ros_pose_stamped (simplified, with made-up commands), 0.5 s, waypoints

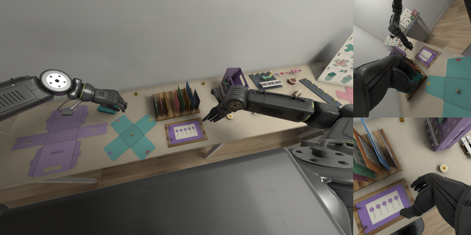R 375 -221 901, -12 66 -74, 45 -63 -63, 60, tips 13 3 104, 18 76 105, 3 75 105, -11 76 103, -24 77 91. L 441 164 1004, 10 -14 -98, 16 98 -13, 11, tips 12 -27 105, 20 -51 106, 5 -51 105, -8 -34 55, -18 -33 50. Base. Head -12 60. Camera 118 -14 1422, 49 -10 -87, -20 -98 0
right_pose: {position: {x: 0.3746, y: -0.2212, z: 0.9011}, orientation: {x: -0.902, y: -0.240, z: -0.030, w: 0.359}}
right_gripper: {position: 0.0598}
right_thumb: {thumb_x: 0.0127, thumb_y: 0.0032, thumb_z: 0.1043}
right_index: {index_x: 0.0177, index_y: 0.0757, index_z: 0.1053}
right_middle: {middle_x: 0.0034, middle_y: 0.0755, middle_z: 0.1051}
right_ring: {ring_x: -0.0106, ring_y: 0.0759, ring_z: 0.1026}
right_little: {little_x: -0.0235, little_y: 0.0770, little_z: 0.0910}
left_pose: {position: {x: 0.4406, y: 0.1644, z: 1.0039}, orientation: {x: 0.075, y: 0.993, z: -0.068, w: 0.057}}
left_gripper: {position: 0.0112}
left_thumb: {thumb_x: 0.0122, thumb_y: -0.0275, thumb_z: 0.1046}
left_index: {index_x: 0.0196, index_y: -0.0512, index_z: 0.1057}
left_middle: {middle_x: 0.0050, middle_y: -0.0512, middle_z: 0.1051}
left_ring: {ring_x: -0.0079, ring_y: -0.0338, ring_z: 0.0551}
left_little: {little_x: -0.0183, little_y: -0.0326, little_z: 0.0500}
base: {forward: 0.0000, left: 0.0000, turn_left: 0.000}
head: {pan: -0.205, tilt: 1.048}

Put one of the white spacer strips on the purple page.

right_pose: {position: {x: 0.3927, y: -0.2326, z: 0.9239}, orientation: {x: -0.795, y: -0.536, z: -0.026, w: 0.283}}
right_thumb: {thumb_x: 0.0129, thumb_y: 0.0036, thumb_z: 0.1043}
right_index: {index_x: 0.0179, index_y: 0.0762, index_z: 0.1054}
right_middle: {middle_x: 0.0033, middle_y: 0.0754, middle_z: 0.1051}
right_ring: {ring_x: -0.0105, ring_y: 0.0761, ring_z: 0.1025}
right_little: {little_x: -0.0234, little_y: 0.0776, little_z: 0.0906}
left_pose: {position: {x: 0.4404, y: 0.1643, z: 1.0040}, orientation: {x: 0.075, y: 0.993, z: -0.068, w: 0.057}}
left_gripper: {position: 0.0110}
left_thumb: {thumb_x: 0.0123, thumb_y: -0.0277, thumb_z: 0.1046}
left_index: {index_x: 0.0196, index_y: -0.0513, index_z: 0.1057}
left_middle: {middle_x: 0.0050, middle_y: -0.0511, middle_z: 0.1052}
left_ring: {ring_x: -0.0080, ring_y: -0.0341, ring_z: 0.0543}
left_little: {little_x: -0.0182, little_y: -0.0326, little_z: 0.0495}
head: {pan: -0.206, tilt: 1.047}
